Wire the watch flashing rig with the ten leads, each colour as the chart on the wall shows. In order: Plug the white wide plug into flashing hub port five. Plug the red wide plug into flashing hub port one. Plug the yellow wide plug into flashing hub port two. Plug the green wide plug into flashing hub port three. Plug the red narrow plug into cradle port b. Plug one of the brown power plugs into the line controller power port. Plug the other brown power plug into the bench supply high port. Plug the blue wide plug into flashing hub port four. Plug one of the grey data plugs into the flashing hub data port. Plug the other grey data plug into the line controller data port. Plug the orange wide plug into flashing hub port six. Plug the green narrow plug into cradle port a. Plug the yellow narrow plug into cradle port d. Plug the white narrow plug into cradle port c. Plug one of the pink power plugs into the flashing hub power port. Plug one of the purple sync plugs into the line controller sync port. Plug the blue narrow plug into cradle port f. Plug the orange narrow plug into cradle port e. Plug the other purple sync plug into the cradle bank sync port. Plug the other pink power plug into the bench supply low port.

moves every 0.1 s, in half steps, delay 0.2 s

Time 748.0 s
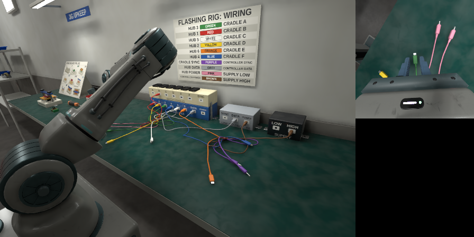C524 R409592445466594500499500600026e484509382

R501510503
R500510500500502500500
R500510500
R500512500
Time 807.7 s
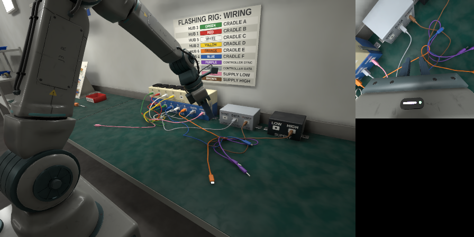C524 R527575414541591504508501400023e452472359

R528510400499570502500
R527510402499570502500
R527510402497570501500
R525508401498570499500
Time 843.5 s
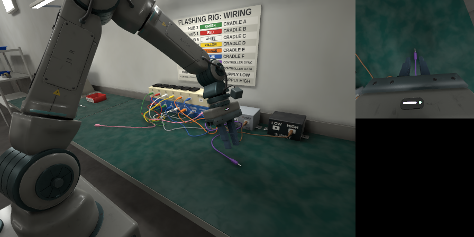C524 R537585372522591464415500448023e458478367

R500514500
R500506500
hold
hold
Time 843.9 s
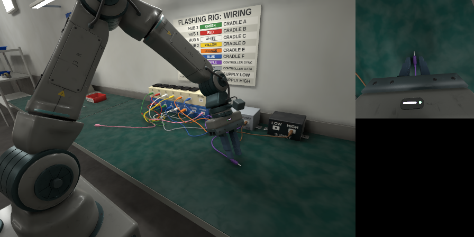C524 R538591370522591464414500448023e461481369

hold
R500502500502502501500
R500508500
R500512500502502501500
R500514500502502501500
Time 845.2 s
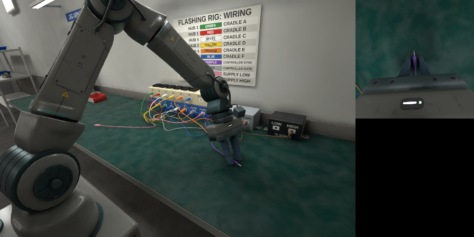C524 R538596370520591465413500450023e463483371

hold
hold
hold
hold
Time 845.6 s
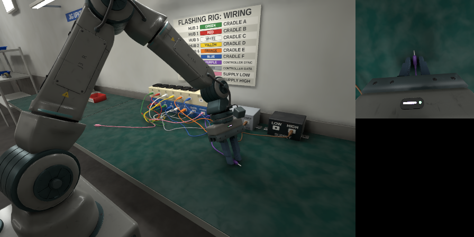C524 R538596370520591465413500450023e463483371

hold
hold
R500500500500500500477
hold
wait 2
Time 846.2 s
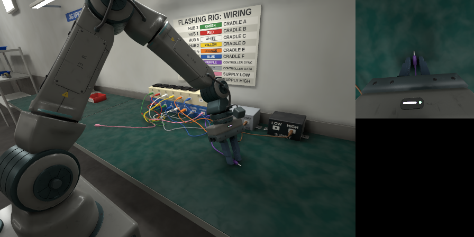C524 R538596370520591465413500450017e463483371

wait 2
R500472500
R497442501
R494416508500488500500
R488410516500472500500
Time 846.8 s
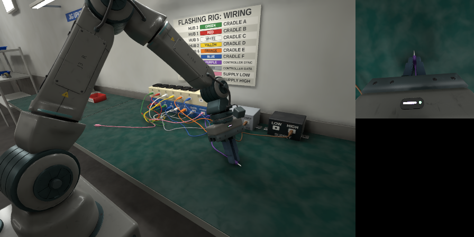C524 R538595370520591465413500450009e463482371

R478414532500454500500
R466424543500442500500
R452444559498434499500
R444460571498430499500
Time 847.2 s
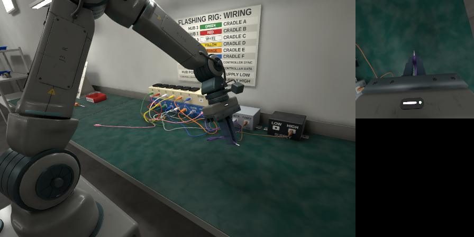C524 R535577374526592469423500436009e454473361

R439474577500430500500
R438482579500430500500
R437486581500432500500
R440486584500432500500
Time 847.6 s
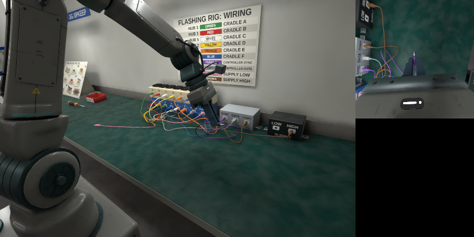C524 R525568387538591484461500408009e444467350

R446488589500430500500
R454492596500430500500
R465494601503430499500
R477496602503432499500
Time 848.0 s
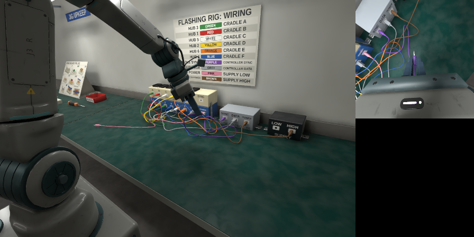C524 R513566404541591503509499400009e440465346

R489500601502432501500
R499504604500434500500
R509510602500444500500
R516516596503456499500
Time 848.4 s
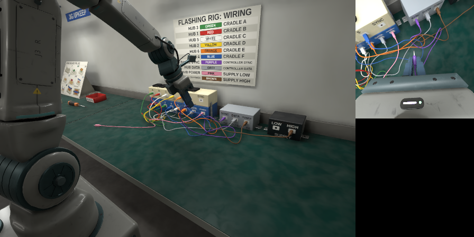C524 R508565424535591522554500416009e443466350

R527528582502476501500
R536534564
R532530544
R523520526501500498500
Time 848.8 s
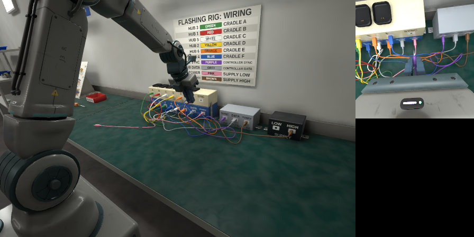C524 R511568443526591532577500436009e452472360

R512508512
R505504507
R503500504
hold
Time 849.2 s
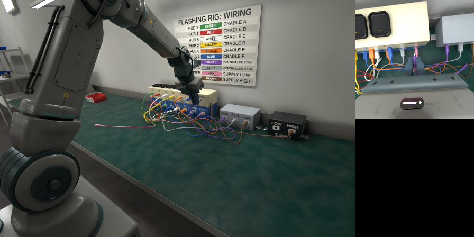C524 R516573450526591532577500437009e457477366

hold
hold
hold
R503500504
R506498510500498500500
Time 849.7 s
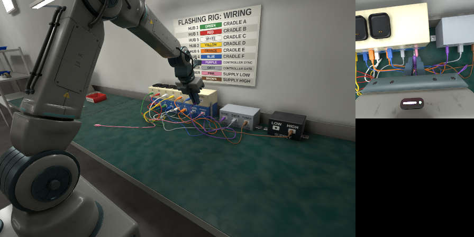C524 R516573450527591532577500436009e457478367

R509498513
R511498514
R515500516
R516502521
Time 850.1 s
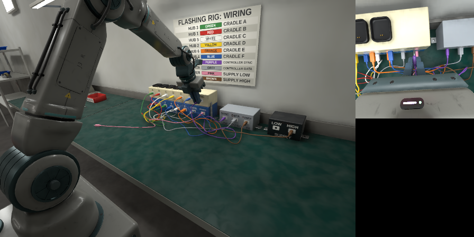C524 R517573452526591532578500437009e458478367

R520500523503500499500
R520500523
R519500520
R512500512
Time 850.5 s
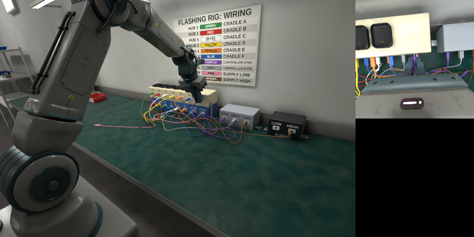C524 R519573455525591531578500437009e460481370

R506500505
R501500498504500497500
R499500497
hold
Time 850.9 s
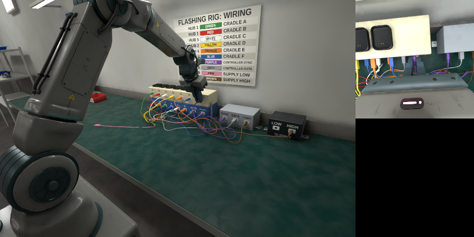C524 R520573455525591532578500437009e461481370

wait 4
R500498496
hold
hold
R500498500
hold
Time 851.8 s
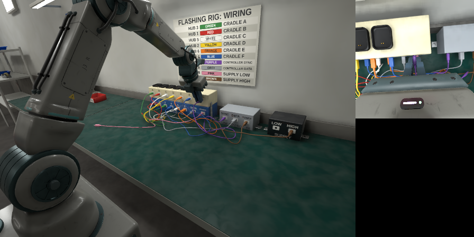C524 R520573455526591533578500437009e460481370

hold
hold
R501500498500500500512
hold
hold
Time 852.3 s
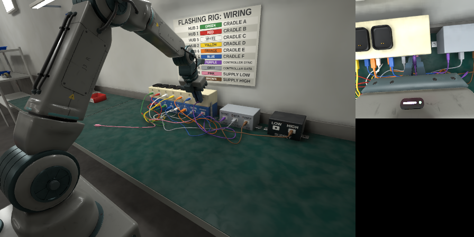C524 R520573455526591532578500437009e460481370

hold
R495490496
R486468487
R469448481500498500500
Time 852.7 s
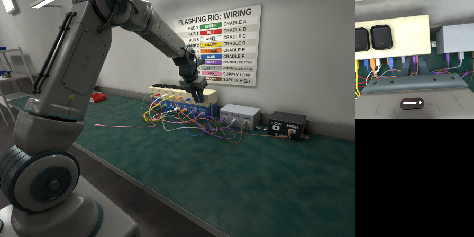C524 R520573455526591532578500437021e461481370

R440442482500492500500
R412456489500482500503
R393478497500466500500
R386498505500454500500
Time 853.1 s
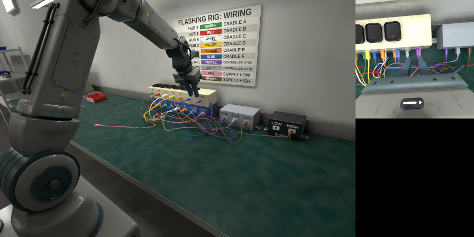C524 R512563452525591533580500440021e456476364

R386512512500446500500
R384518515500444500500
R383520513500442500500
R383520513500442500500
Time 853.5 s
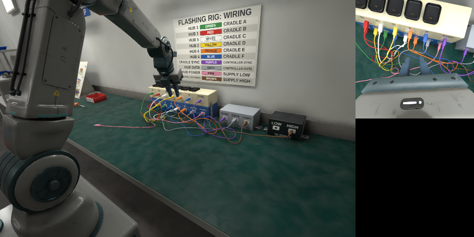C524 R489563454513591540595500469024e450471357

R381520512500442500500
R383520513500442500500
R382520510499442502500
R384520511499442502500
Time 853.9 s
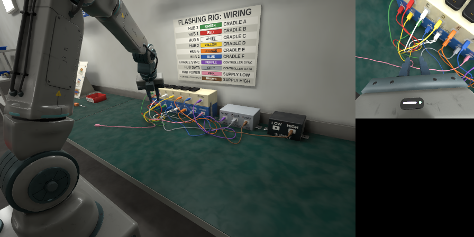C524 R465567456497591542600499508024e450470356

R384520511500442500500
R382520510500442500500
R383518508500442500500
R383518508499444502500
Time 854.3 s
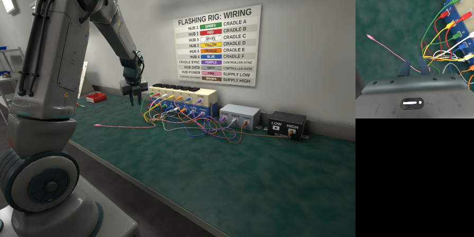C524 R441571459481591537588500547024e452472360

R384520506499444502500
R386520507502442501500
R386520507502442501500
R388524506500446500500
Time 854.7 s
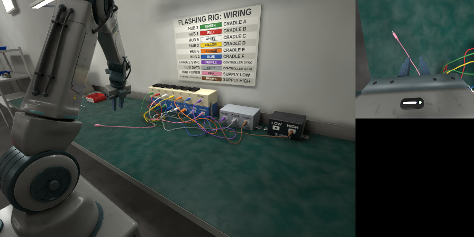C524 R418575460468591526563500578024e453477369

R395532507500454500500
R411542506500464500500
R436548505501478503500
R461550503
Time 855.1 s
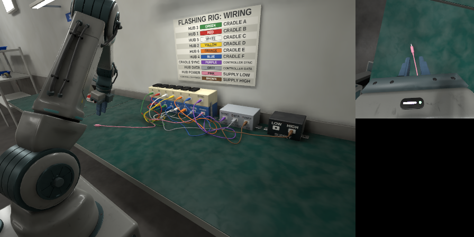C524 R396581462461591513532500595024e451485381

R484540501500498500500
R496526500500500500500
R502514501
R503508499
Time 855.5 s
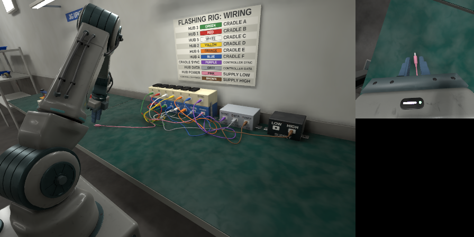C524 R389590463459591510525500597024e449492389

hold
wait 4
R501500503
hold
hold
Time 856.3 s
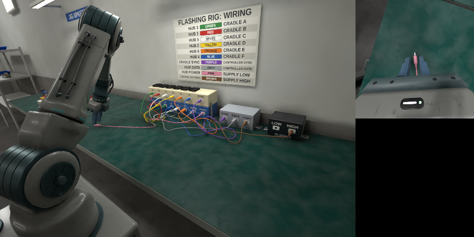C524 R389591463459591511525500597024e449493390

hold
hold
R500506500
R499510502501498498500
R499512502
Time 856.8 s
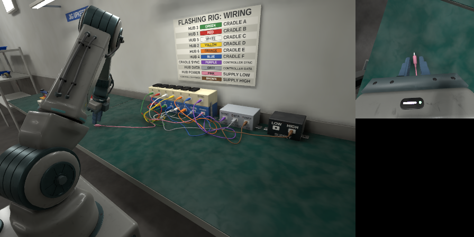C524 R389592463459591511525500597024e449493390

R501512503499498497500
R502512501
R500512500500498500500
R500512500
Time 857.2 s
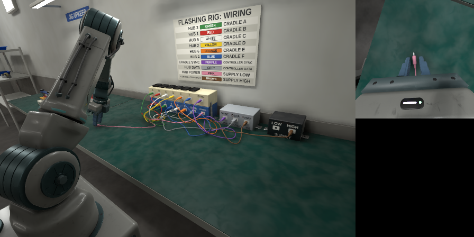C524 R389594464460591510524500597024e448494391

R500512500
R500512500
R500512500
R500500500
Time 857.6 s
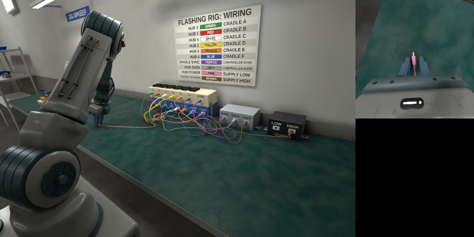C524 R389597464460591510523500597024e449496392

hold
hold
hold
hold
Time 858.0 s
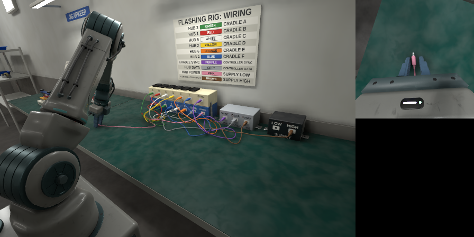C524 R389597464460591510523500597024e449496392

hold
hold
R500500500500500500476
hold
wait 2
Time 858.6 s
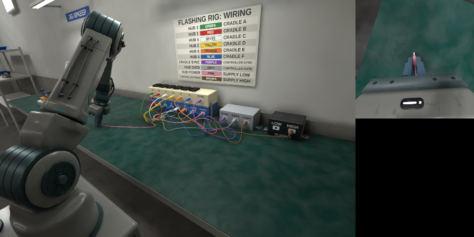C524 R389597464460591510523500597010e449496392

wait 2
R504470497
R508440493500502500500
R530418479500504500500
R555422460500508500500
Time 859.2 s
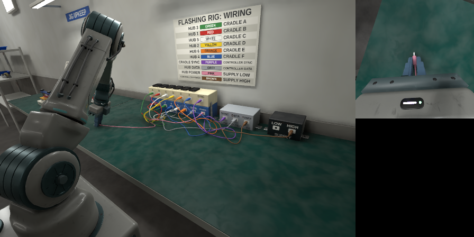C524 R389595464460591509523500597010e449495392

R581442443500518500500
R595466432500526500500
R601486429497532501500
R605496429497536501500
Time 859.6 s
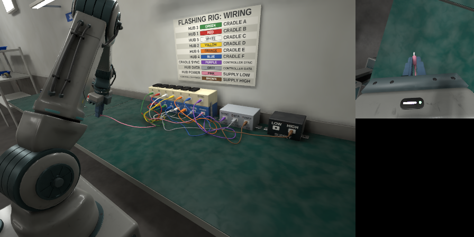C524 R399580457461591513530499595010e453484378

R605498429498538499500
R605498429500538500500
R605498429500538500500
R608500428500540500500
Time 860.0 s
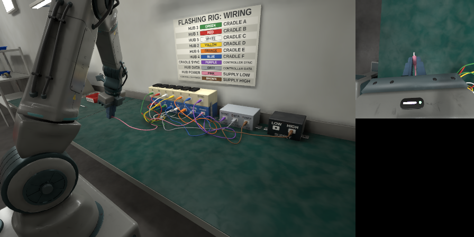C524 R419578442465591522552500585010e457474359

R606498427498540499500
R604498426498538499500
R605498429498538499500
R605498429500538500500
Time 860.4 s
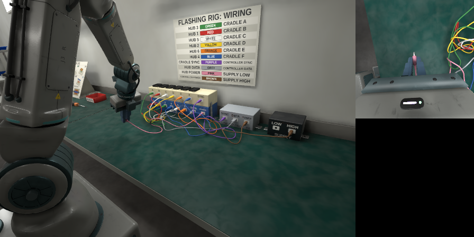C524 R441578427472591531573500568010e454467342

R606498427500540500500
R606496427500540500500
R606496427498538499500
R606498427498538499500
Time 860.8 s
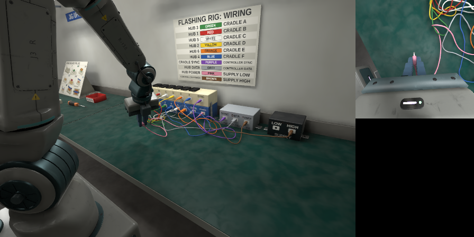C524 R462577413481591538589500546010e447464331

R609498426498540499500
R609496426500540500500
R608496428500538500500
R611498431500538500500
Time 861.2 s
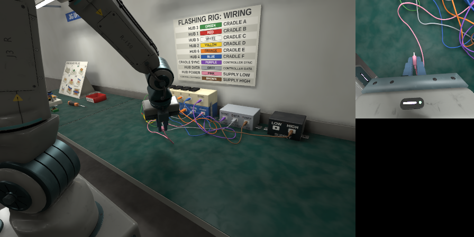C524 R483576398491591541598500520010e443463327

R616500443498540499500
R623500457499540497500
R626500474501540498500
R630502489501540498500
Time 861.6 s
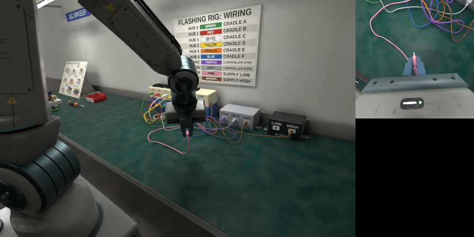C524 R506576384502591542600501493010e449464324

R632504506500538500500
R631506519500538500500
R630506525501538498500
R627506526501538498500
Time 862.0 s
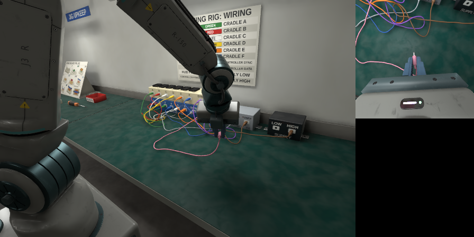C524 R531577380513591540594501467010e463468323

R626508529501534498500
R623514535501528498500
R611528547501518498500
R593538556501510498500
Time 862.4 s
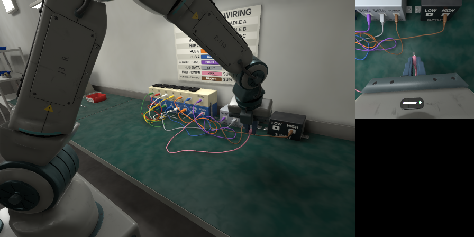C524 R557578384523591535583501444010e478476330

R567542559
R545536550501502498500
R525526536
R514516522
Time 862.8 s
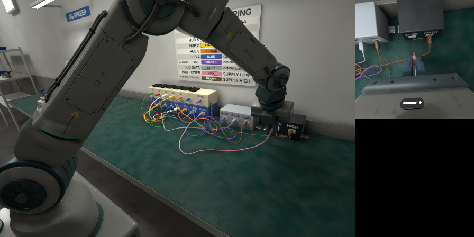C524 R577585393526591533577501437010e492488339

R507506512
R504502506
hold
hold
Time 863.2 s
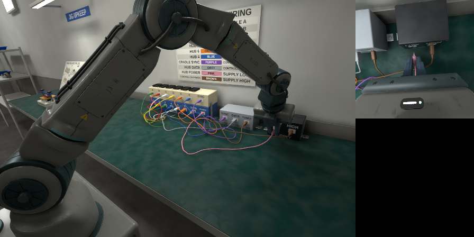C524 R580589399527591533577500436010e496493343

R499500502
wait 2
R502498505
R505498509
R507498512
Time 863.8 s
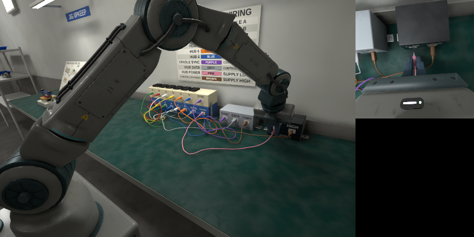C524 R581589399527591533577500436010e496494344

R509500513
R511500514
R513502515
R515500519
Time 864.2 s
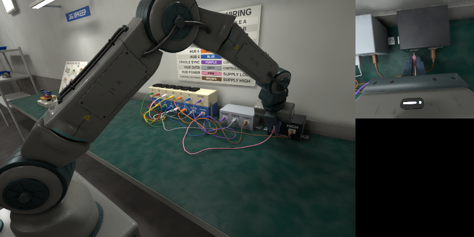C524 R582589401527591533577500436010e497495345

R518498522502500496500
R517498519
hold
R505498503504500497500
